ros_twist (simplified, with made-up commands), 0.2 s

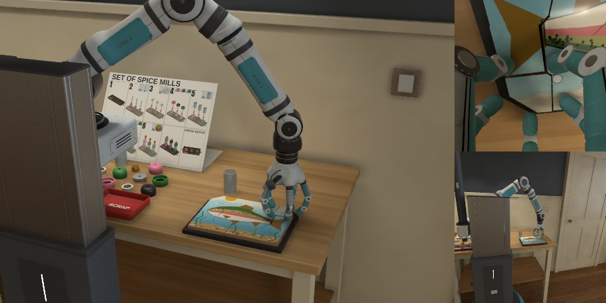R 246 -507 35, 0 1 -100, 88 48 0, 64, tips 0 -39 146, 38 -13 146, 25 34 146, -23 32 147, -37 -12 146. Base. Camera -1039 -856 781, 85 34 -40, 37 -93 -1

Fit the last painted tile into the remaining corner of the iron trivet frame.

twist: {linear: {x: -0.001, y: 0.001, z: 0.051}, angular: {x: 0.00, y: 0.00, z: 0.00}}
gripper: {position: 0.079}
thumb: {thumb_x: 0.000, thumb_y: -0.045, thumb_z: 0.000}
index: {index_x: 0.051, index_y: -0.017, index_z: 0.000}
middle: {middle_x: 0.031, middle_y: 0.039, middle_z: 0.000}
ring: {ring_x: -0.022, ring_y: 0.033, ring_z: -0.005}
little: {little_x: -0.037, little_y: -0.013, little_z: 0.000}
cmd_vel: {linear: {x: 0.000, y: 0.000}, angular: {z: 0.00}}
